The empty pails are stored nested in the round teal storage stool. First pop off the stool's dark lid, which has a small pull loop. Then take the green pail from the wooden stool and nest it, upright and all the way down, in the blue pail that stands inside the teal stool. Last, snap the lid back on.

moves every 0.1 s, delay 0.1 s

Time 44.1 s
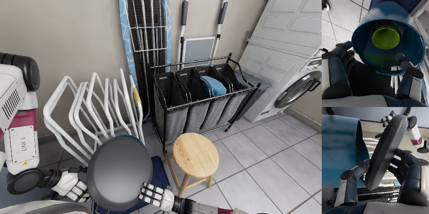C542 R481664282405487530507402480045t500482645i523550646m500545646r477538645e571603244 L418649288540590516438514577104t500561645i523440647m500440647r477439648e401530322

hold
Lr500498498
Lr500499498
Lr500498497
Lr500499497
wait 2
Lr500494500
hold
Lr500496501
R501509502499501490500 L500502500r500497501
R501503501499501493500 L497506500
R502500499499501494500 L495510501r500498501
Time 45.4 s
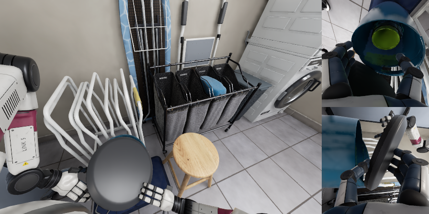C542 R481663282406486530509402481044t500482645i523549646m500543646r477536646e571603244 L418650288540590516437514577104t500561645i523440647m500440647r477438647e401531321

R502499498500500495500 L493512500r500501501
R502501498501500494500 L492513499r500503500
R502503497502501493500i500469495r500482496 L492513499r500503499
R503505497502501492500 L493513499r500501499
R503505497502501491500 L493514499
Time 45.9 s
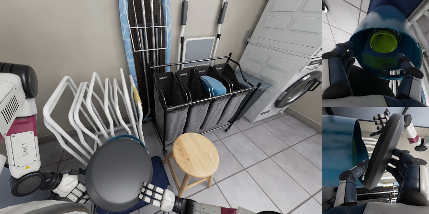C543 R482661281405488530506402481043t500480645i523546647m500541646r477533646e574601245 L415656288539590516437514576104t500561645i523440647m500440647r477440648e398535319

R503506496503501490500 L493514498
R503508496503501490500t500531483r500483497 L493513498
R503509496504501489500 L494511498
R503510495504501489500 L495509497
R503510495504501490500i500466496m500472496r500481496 L497506498
